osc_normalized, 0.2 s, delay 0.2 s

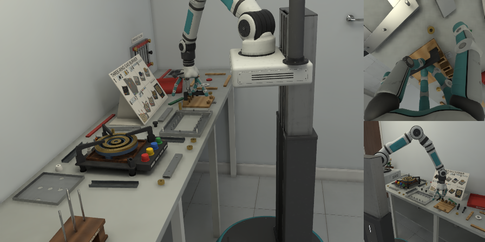R 371 -420 80, 0 0 -100, -18 -98 0, 4, tips 0 -10 146, 89 -29 146, 6 8 146, -6 8 146, -90 -30 145. Base. Camera 202 1596 735, 11 -92 -37, -99 -8 -8

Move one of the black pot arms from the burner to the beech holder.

[0.000, 0.000, 0.000, 0.000, 0.000, 0.000, 1.00, 0.000, -0.019, 0.015, 0.000, 0.000, 0.000, 0.014, 0.015, 0.010, -0.011, 0.011, 0.011, 0.008, 0.007, 0.000, 0.000, 0.000, 0.000]
